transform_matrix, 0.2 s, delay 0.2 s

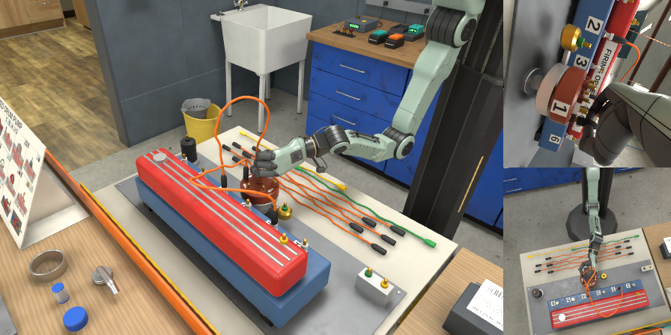R 749 108 951, 76 -59 -28, 64 76 11, 1, tips 20 42 127, 24 70 130, 8 54 76, -14 52 67. Base. Camera 982 1008 1618, -20 -78 -59, -97 25 -1
matrix: -0.151 0.635 0.757 0.749 0.258 0.765 -0.590 0.108 -0.954 0.106 -0.279 0.951; gripper: 0.001; thumb: 0.020 0.042 0.127; index: 0.024 0.070 0.130; middle: 0.008 0.054 0.076; ring: -0.014 0.052 0.067
base: 0.000 0.000 0.000

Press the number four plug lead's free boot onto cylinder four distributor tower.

matrix: -0.198 0.499 0.844 0.751 0.229 0.861 -0.455 0.109 -0.953 0.103 -0.285 0.937; gripper: 0.000; thumb: 0.027 0.069 0.110; index: 0.030 0.043 0.111; middle: 0.008 0.054 0.075
